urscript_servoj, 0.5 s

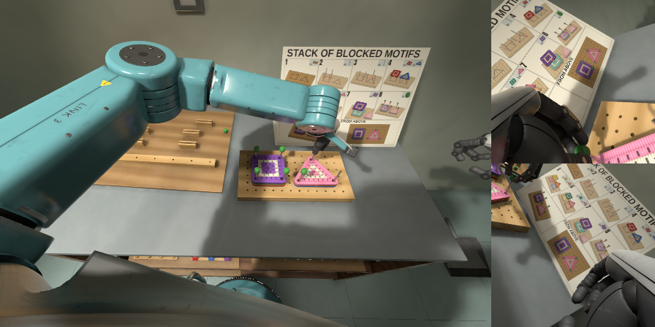R joints 79 71 -76 70 123 -56 -60, 556 -452 121, 8 9 -99, 71 69 12, 9, tips 18 30 107, 18 64 107, 7 43 74. L joints 96 2 -101 83 53 -62 69, 543 -98 103, 0 0 -100, -91 41 -1, 9, tips 15 -35 125, 24 -59 125, 7 -60 125. Torso joints 256. Base. Head 14 55. Camera 159 17 520, 56 14 -82, 24 -97 0
servoj([1.3858, 1.2367, -1.3189, 1.2192, 2.1454, -0.9722, -1.0412]) # right
rq_move(230) # right
set_thumb([0.018, 0.030, 0.107]) # right
set_index([0.018, 0.064, 0.107]) # right
set_middle([0.007, 0.043, 0.074]) # right
servoj([1.6825, 0.0400, -1.7552, 1.4472, 0.9183, -1.0749, 1.2125]) # left
rq_move(230) # left
set_thumb([0.015, -0.035, 0.125]) # left
set_index([0.024, -0.059, 0.125]) # left
set_middle([0.007, -0.060, 0.125]) # left
set_torso([0.256])
set_base([0.000, 0.000, 0.0000])
set_head([0.2443, 0.9603])

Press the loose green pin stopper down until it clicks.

set_thumb([0.018, 0.029, 0.107]) # right
set_middle([0.007, 0.044, 0.073]) # right
rq_move(214) # left
set_thumb([0.015, -0.032, 0.125]) # left
set_index([0.024, -0.062, 0.125]) # left
set_middle([0.007, -0.063, 0.125]) # left
set_head([0.2427, 0.9601])
